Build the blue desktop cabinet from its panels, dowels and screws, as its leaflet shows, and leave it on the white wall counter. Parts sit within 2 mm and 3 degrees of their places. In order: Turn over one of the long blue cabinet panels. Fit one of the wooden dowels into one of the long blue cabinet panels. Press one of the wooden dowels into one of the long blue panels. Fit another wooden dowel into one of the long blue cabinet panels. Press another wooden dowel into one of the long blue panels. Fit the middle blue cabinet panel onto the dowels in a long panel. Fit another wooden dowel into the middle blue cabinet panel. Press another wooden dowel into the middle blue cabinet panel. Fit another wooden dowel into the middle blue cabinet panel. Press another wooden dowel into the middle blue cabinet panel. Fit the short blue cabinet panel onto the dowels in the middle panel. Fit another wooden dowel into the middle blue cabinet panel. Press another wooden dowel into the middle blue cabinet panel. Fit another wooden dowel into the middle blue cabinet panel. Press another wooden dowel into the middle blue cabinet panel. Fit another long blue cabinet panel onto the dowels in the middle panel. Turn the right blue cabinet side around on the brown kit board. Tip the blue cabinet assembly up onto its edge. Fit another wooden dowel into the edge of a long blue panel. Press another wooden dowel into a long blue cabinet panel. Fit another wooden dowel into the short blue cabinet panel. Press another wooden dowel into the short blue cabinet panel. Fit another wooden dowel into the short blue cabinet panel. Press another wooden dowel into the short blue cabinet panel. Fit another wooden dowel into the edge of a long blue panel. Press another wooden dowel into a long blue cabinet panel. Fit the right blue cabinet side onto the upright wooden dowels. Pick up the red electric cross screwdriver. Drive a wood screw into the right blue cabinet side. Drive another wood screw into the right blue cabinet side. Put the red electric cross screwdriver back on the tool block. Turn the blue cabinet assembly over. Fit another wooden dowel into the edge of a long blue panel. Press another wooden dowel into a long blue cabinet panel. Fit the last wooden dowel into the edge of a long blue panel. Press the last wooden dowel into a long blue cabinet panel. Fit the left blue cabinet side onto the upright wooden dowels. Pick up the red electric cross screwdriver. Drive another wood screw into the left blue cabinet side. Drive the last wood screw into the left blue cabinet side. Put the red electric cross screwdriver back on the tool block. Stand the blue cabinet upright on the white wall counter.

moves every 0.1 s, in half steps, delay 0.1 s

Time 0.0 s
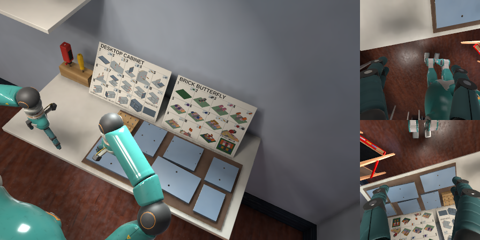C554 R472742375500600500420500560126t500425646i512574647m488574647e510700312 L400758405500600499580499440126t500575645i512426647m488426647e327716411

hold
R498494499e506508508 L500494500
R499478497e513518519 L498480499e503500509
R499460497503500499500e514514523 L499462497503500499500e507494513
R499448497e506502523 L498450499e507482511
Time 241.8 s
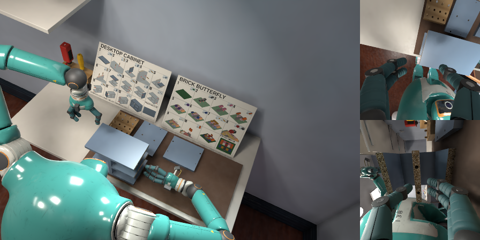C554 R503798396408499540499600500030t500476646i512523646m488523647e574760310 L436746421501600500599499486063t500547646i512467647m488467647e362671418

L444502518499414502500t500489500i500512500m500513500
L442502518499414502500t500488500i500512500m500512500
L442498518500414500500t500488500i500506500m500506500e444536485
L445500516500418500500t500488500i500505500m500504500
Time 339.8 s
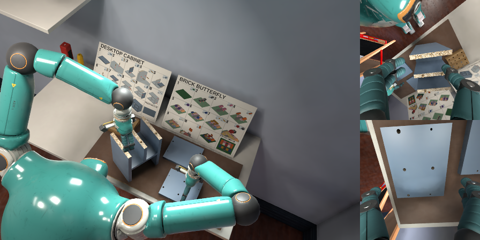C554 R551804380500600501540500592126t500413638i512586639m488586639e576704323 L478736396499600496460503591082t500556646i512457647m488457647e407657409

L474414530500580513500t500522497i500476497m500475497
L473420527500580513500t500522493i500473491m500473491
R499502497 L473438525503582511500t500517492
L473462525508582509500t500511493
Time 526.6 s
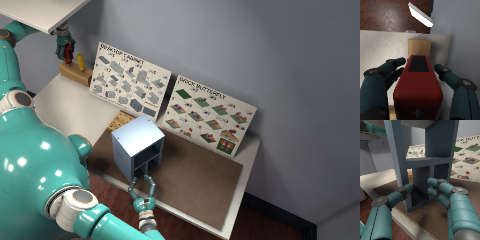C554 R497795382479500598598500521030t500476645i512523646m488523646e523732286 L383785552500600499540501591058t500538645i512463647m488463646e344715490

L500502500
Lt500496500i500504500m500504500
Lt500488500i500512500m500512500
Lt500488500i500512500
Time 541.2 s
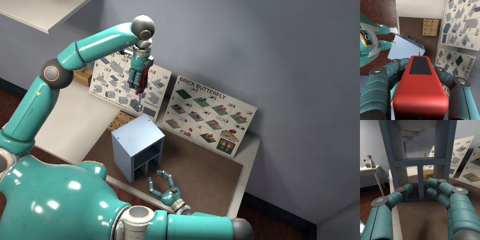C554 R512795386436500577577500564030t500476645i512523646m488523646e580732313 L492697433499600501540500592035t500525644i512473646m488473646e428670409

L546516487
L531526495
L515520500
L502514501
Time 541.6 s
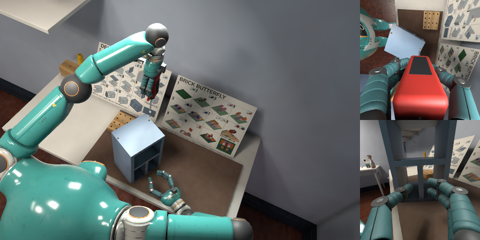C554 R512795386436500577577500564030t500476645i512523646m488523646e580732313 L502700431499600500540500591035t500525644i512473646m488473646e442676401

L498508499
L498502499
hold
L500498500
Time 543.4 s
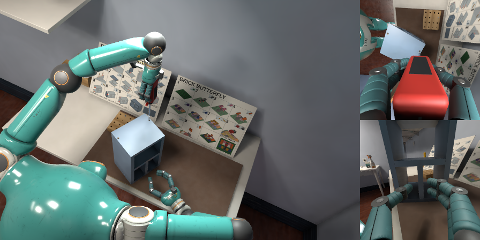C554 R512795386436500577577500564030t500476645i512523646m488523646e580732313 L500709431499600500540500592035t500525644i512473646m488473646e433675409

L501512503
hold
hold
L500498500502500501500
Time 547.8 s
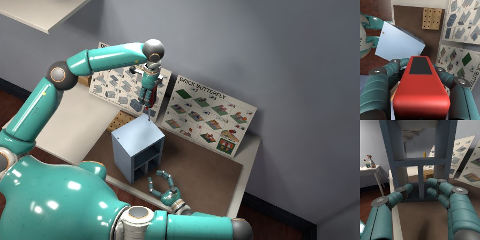C554 R512795386436500577577500564030t500476645i512523646m488523646e580732313 L500715431500600501539499592035t500525644i512473646m488473645e430676413

hold
hold
hold
L502522501
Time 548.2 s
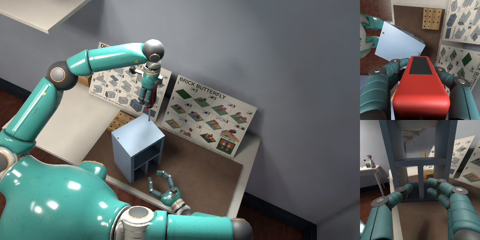C554 R512795386436500577577500564030t500476645i512523646m488523646e580732313 L500716431500600501539499592035t500525644i512473646m488473645e430676413

hold
hold
L504522501
hold
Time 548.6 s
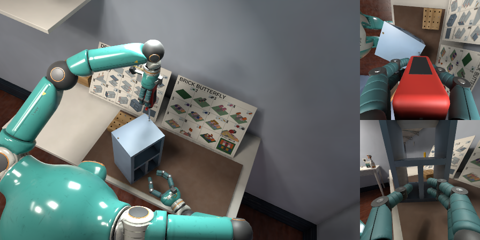C554 R512795386436500577577500564030t500476645i512523646m488523646e580732313 L500716431500600501539499592035t500525644i512473646m488473645e430676413

hold
L502522501
hold
hold
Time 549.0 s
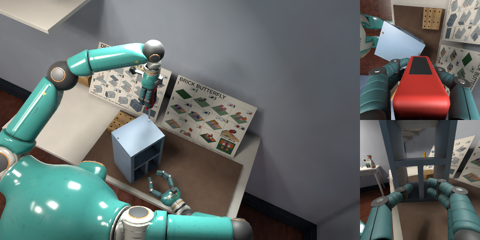C554 R512795386436500577577500564030t500476645i512523646m488523646e580732313 L500716431500600501539499592035t500525644i512473646m488473645e430676413

hold
hold
L502522501
hold
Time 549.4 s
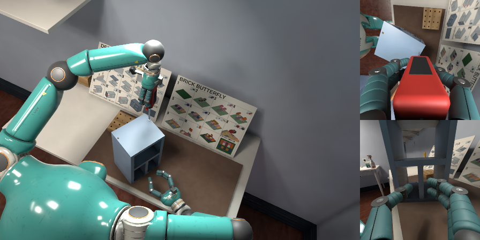C554 R512795386436500577577500564030t500476645i512523646m488523646e580732313 L500716431500600501539499592035t500525644i512473646m488473645e430676413

L502522501
hold
hold
L502524501
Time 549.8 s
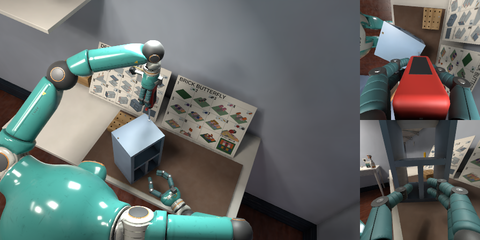C554 R512795386436500577577500564030t500476645i512523646m488523646e580732313 L500716431500600501539499592035t500525644i512473646m488473645e430676413

hold
L502522501
hold
L504522501
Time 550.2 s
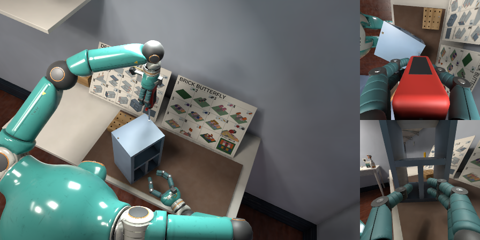C554 R512795386436500577577500564030t500476645i512523646m488523646e580732313 L500717431500600501539499592035t500525644i512473646m488473645e429676413

hold
hold
L502522501
hold
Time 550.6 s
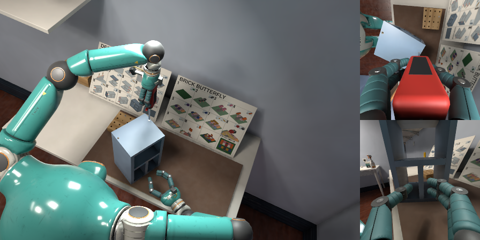C554 R512795386436500577577500564030t500476645i512523646m488523646e580732313 L500717431500600501539499592035t500525644i512473646m488473645e430676413

L502524501
hold
L502522501
hold
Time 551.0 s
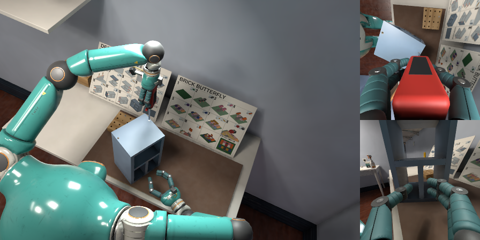C554 R512795386436500577577500564030t500476645i512523646m488523646e580732313 L500717431500600501539499592035t500525644i512473646m488473645e429676413

hold
L502522501
hold
L502522501
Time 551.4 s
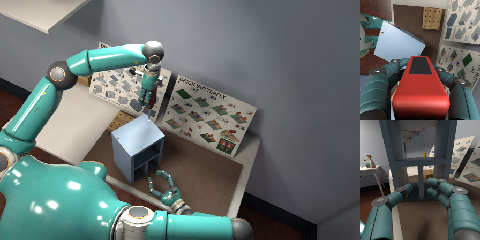C554 R512795386436500577577500564030t500476645i512523646m488523646e580732313 L500717431500600501539499592035t500525644i512473646m488473645e429676414

hold
L502524501
hold
hold
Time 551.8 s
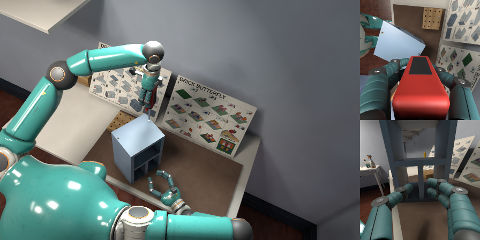C554 R512795386436500577577500564030t500476645i512523646m488523646e580732313 L500717431500600501539499592035t500525644i512473646m488473645e429676414

hold
hold
hold
hold
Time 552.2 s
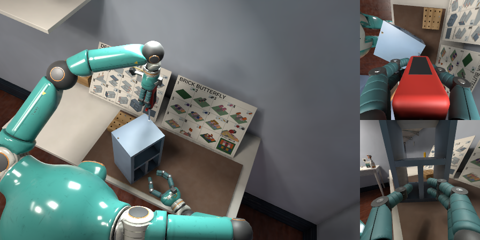C554 R512795386436500577577500564030t500476645i512523646m488523646e580732313 L500717431500600501538499592035t500525644i512473646m488473645e429676414

hold
hold
hold
hold
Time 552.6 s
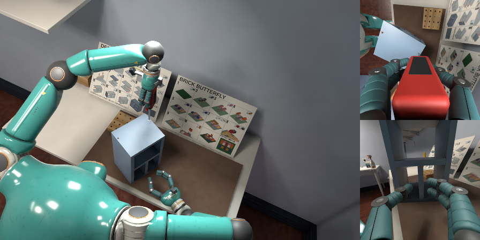C554 R512795386436500577577500564030t500476645i512523646m488523646e580732313 L500717431500600501538499592035t500525644i512473646m488473645e429676414

hold
hold
hold
hold
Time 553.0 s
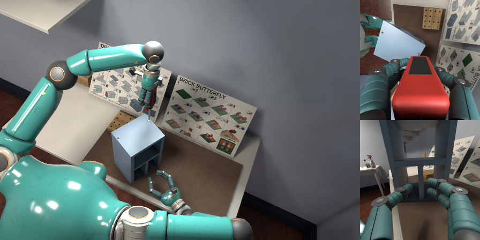C554 R512795386436500577577500564030t500476645i512523646m488523646e580732313 L500717431500600501538499592035t500525644i512473646m488473645e429676414

hold
hold
L504524501
hold
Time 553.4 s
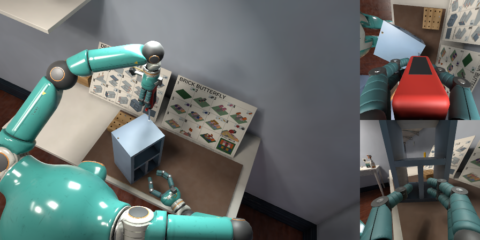C554 R512795386436500577577500564030t500476645i512523646m488523646e580732313 L500717431500600501538499592035t500525644i512473646m488473645e429676414

hold
L502524501
hold
hold
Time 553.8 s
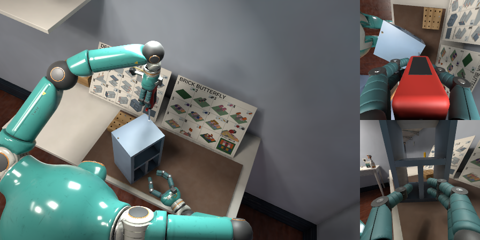C554 R512795386436500577577500564030t500476645i512523646m488523646e580732313 L500717431500600501538499592035t500525644i512473646m488473645e429676414

hold
hold
hold
hold
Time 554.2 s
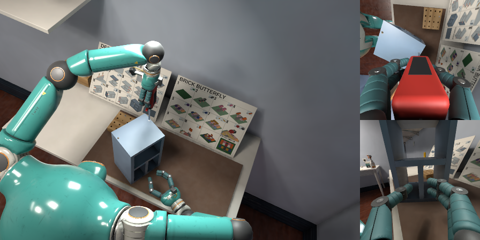C554 R512795386436500577577500564030t500476645i512523646m488523646e580732313 L500717431500600501538499592035t500525644i512473646m488473645e429676414

hold
hold
L501490503
L495460509
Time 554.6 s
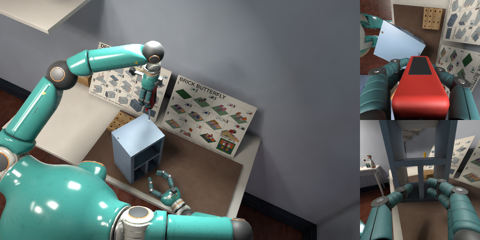C554 R512795386436500577577500564030t500476645i512523646m488523646e580732313 L500717431500600501538499592035t500525644i512473646m488473645e429676414

L471446533
L443456556
L426482576
L424496583499502502500
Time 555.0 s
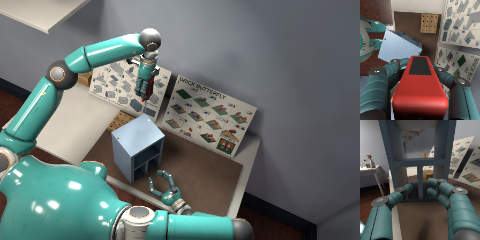C554 R512794386436500577577499564030t500476645i512523646m488523646e580732312 L494708438499600501540500592035t500525644i512473646m488473646e428675413

L424504583
L428510578
L443540568
L463572558
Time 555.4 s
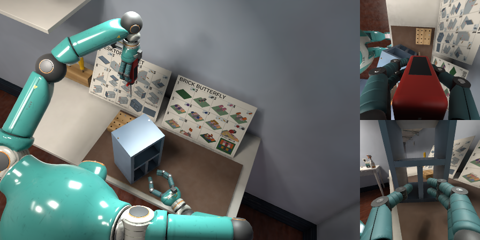C554 R512795386436500577577500564030t500476645i512523646m488523646e580732312 L478708456498600501541500591035t500525644i512473646m488473646e418676420

L481594547
L492600539
L496604534
L496606534
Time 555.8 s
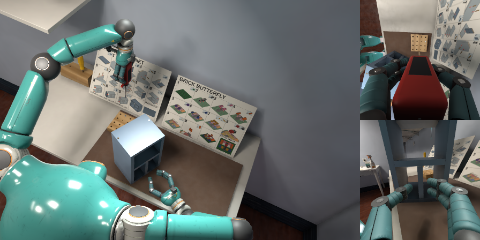C554 R512795386436500577577500564030t500476645i512523646m488523646e580732312 L472730467498600500541500591035t500525644i512473646m488473646e409687430

L496606534e493542521
L494604534
L496596528
L497586522502502501500
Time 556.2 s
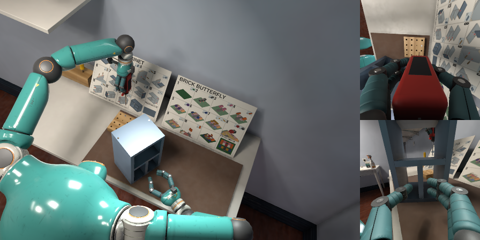C554 R512795386436500577577500564030t500476645i512523646m488523646e580732312 L471750474498600500541501591035t500525644i512473646m488473646e409694434

L498568514
L498552506
L500532500
L501520498
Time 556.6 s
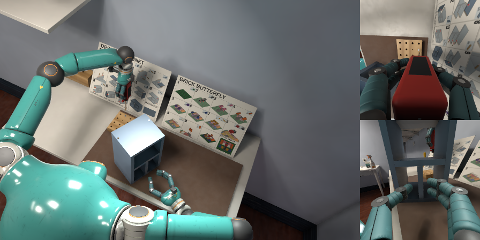C554 R512795386436500577577500564030t500476645i512523646m488523646e580732312 L470767477498600501542500591035t500525644i512473646m488473646e408702437

L500510500
L500506500
hold
L500500500
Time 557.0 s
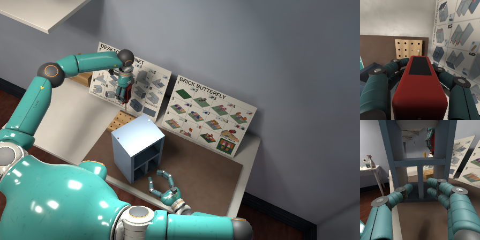C554 R512795386436500577577500564030t500476645i512523646m488523646e580732313 L470769477498600501542500591035t500525644i512473646m488473646e408703437

hold
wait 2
L499504497
L497512497
L496520499
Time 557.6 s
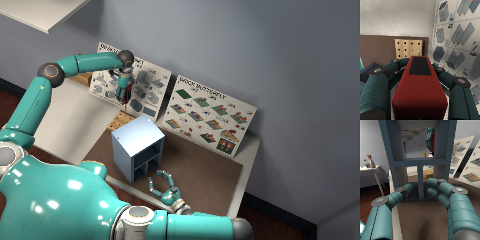C554 R512795386436500577577500564030t500476645i512523646m488523646e580732313 L470770477498600501542500591035t500525644i512473646m488473646e408703437

L499522497
L501518498
L500512500
L500508500
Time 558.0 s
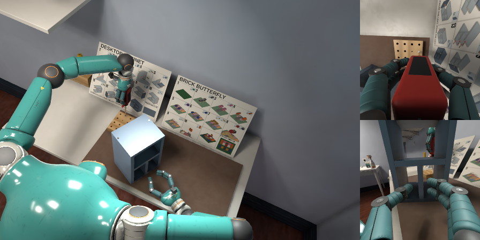C554 R512795386436500577577500564030t500476645i512523646m488523646e580732313 L470774477498600501542500591035t500525644i512473646m488473646e408705438

L499512497
L498516499
L498518499t500466484m500530489
hold
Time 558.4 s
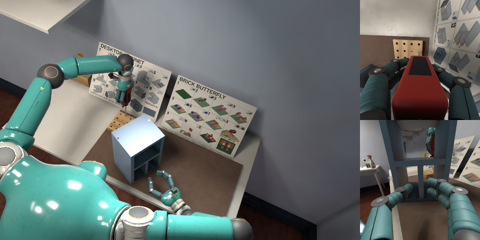C554 R512795385436500577577500564030t500476645i512523646m488523646e580732313 L470774477498600502542499591035t500525644i512473646m488473646e408705438

hold
hold
hold
L497506501
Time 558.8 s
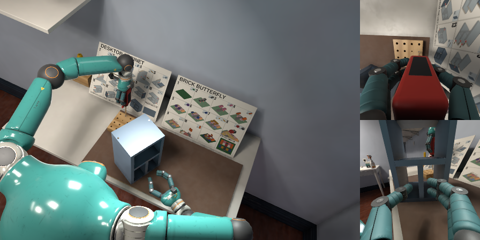C554 R512795385436500577577500564030t500476645i512523646m488523646e580732313 L470775477498600501542500591035t500525644i512473646m488473646e408706438

L497498501
L498490499
L500482500
L500472500
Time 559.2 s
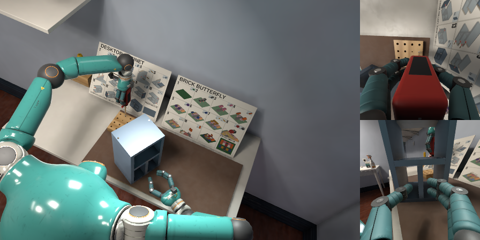C554 R512795386436500577577500564030t500476645i512523646m488523646e580732313 L470774477498600501542500591035t500525644i512473646m488473646e408705438

L501470498
L500468500
L500468500
L500468500
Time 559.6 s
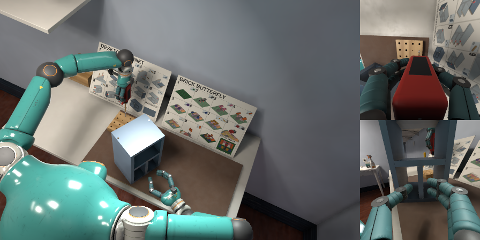C554 R512795386436500577577500564030t500476645i512523646m488523646e580732312 L470768477498600501542500591035t500525644i512473646m488473646e407703437

L500472500
L500476500
L500484500
L500490500
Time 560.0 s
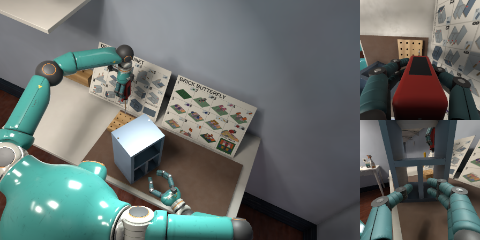C554 R512795386436500577577500564030t500476645i512523646m488523646e580732313 L470762477498600501542500591035t500525644i512473646m488473646e408700436

hold
L501498498
hold
hold
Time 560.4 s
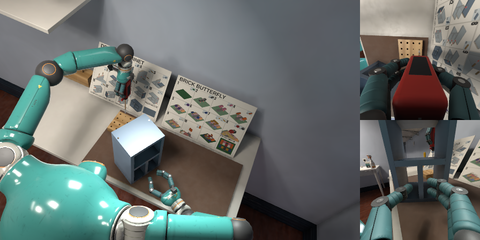C554 R512795386436500577577500564030t500476645i512523646m488523646e580732313 L470762477498600501542500591035t500525644i512473646m488473646e408700436

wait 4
L498500499
hold
hold
hold
L499472491
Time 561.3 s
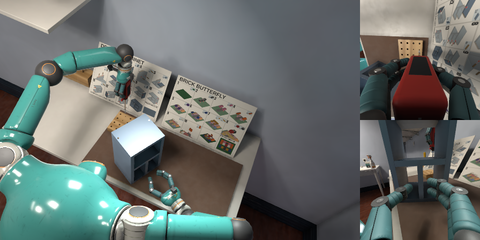C554 R512795386436500577577500564030t500476645i512523646m488523646e580732313 L469762477498600501542500591035t500525644i512473646m488473646e408700436

L497440482
L496408472
L495394463
L495382461
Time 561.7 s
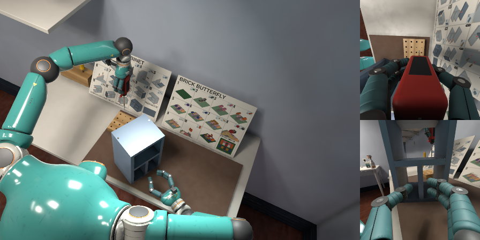C554 R512795386436500577577500564030t500476645i512523646m488523646e580732313 L469748472498600501542500591035t500525644i512473646m488473646e406694434

L495382461e499442470
L495384461498500499500e504444468
L493384460
L493382460
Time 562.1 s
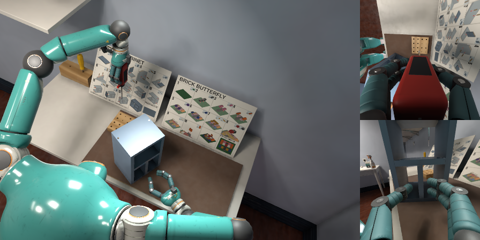C554 R512795386436500577577500564030t500476645i512523646m488523646e580732313 L468722464498600501542500591035t500525644i512473646m488473646e405682428

L497388457
L500406439
L505426418e491448462
L511458399e478452462
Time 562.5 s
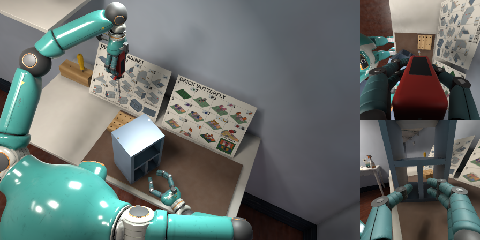C554 R512795386436500577577500564030t500476645i512523646m488523646e580732313 L467700452498600501542500591035t500525644i512473646m488473646e407672421

L517484386501498498500e468460467
L518496382e469468472
L513502383e481474475
L510492388e485470468
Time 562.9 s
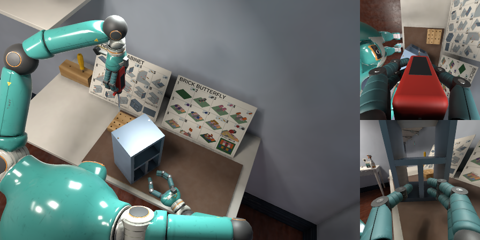C554 R512795386436500577577500564030t500476645i512523646m488523646e580733313 L470697428499600501541500591035t500525644i512473646m488473646e402663414

L507502404e491480476
L502514432e493496496
L501520456e492502504
L502524482
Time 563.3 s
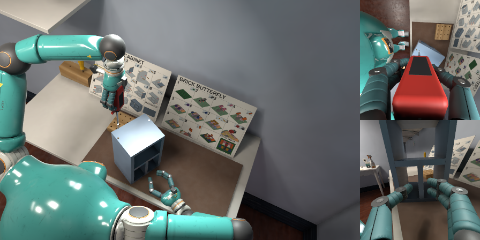C554 R512795386436500577577500564030t500476645i512523646m488523646e580732313 L471698408499600501541499591035t500525644i512473646m488473646e399658409

L501518496
L502510501
L500504500
L500502500
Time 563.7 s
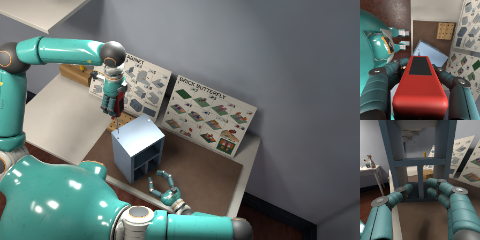C554 R512795386436500577577500564030t500476645i512523646m488523646e580732313 L472702407499600500540500591035t500525644i512473646m488473646e399659410

hold
hold
hold
L499504497
L499512496
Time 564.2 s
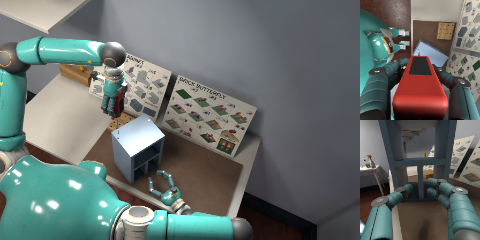C554 R512795386436500577577500564030t500476645i512523646m488523646e580732313 L472703407499600500541500591035t500525644i512473646m488473646e399659410

L499518496
L499522496501498498500
L499518497
L500510500500500500500
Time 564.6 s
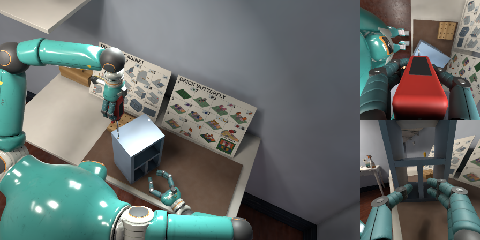C554 R512795386436500577577500564030t500476645i512523646m488523646e580732313 L471707406500600500540500592035t500525644i512473646m488473646e398660411

L500508500
L501508498
L500508500
L500506500
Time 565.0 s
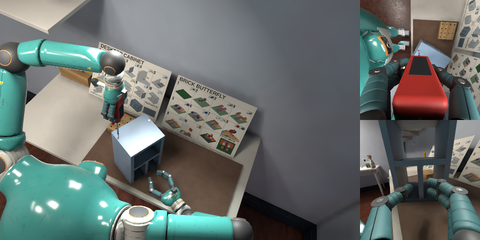C554 R512795386436500577577500564030t500476645i512523646m488523646e580732313 L471709406500600500540500592035t500525644i512473646m488473646e398661412

L500504500
hold
hold
hold
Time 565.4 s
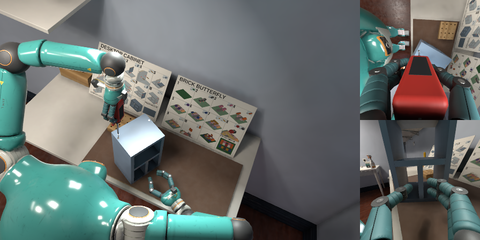C554 R512795386436500577577500564030t500476645i512523646m488523646e580732313 L471711406500600500540500592035t500525644i512473646m488473646e397661412

L500500500
L500506500
L500512500
L500512500
